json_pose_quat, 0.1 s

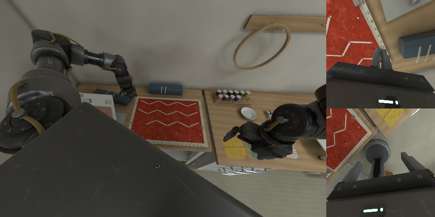R 355 -155 1108, 0 0 -100, 0 -100 0, 110. L 404 485 897, 0 0 -100, 16 99 0, 6. Base. Head 32 56. Camera 111 38 1519, 47 30 -83, 53 -85 0
{"right": {"position": [0.355, -0.155, 1.108], "rotation": [0.001, -1.000, 0.000, 0.000], "gripper": 0.110}, "left": {"position": [0.404, 0.485, 0.897], "rotation": [0.001, -0.081, -0.997, -0.001], "gripper": 0.006}, "base": [0.000, 0.000, 0.000], "head": [0.558, 0.978]}

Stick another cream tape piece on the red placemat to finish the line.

{"right": {"position": [0.354, -0.154, 1.108]}, "left": {"position": [0.392, 0.461, 0.893], "rotation": [0.001, -0.236, -0.972, -0.001], "gripper": 0.007}}
